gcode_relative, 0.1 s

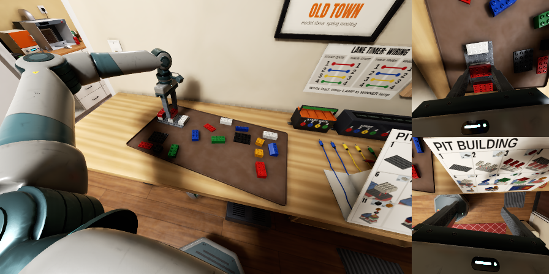R 415 -436 253, 0 0 -100, 0 -100 0, 128. L 628 444 61, 0 0 -100, -100 -6 0, 62. Base. Head 23 46. Camera 129 32 500, 64 27 -72, 39 -92 0

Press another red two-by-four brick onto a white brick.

T1 G91 G1 X0.0 Y-0.3 Z-0.1
T2 G91 G1 X0.0 Y0.0 Z0.0 A-0.1 B0.1 C-0.2 S52.4
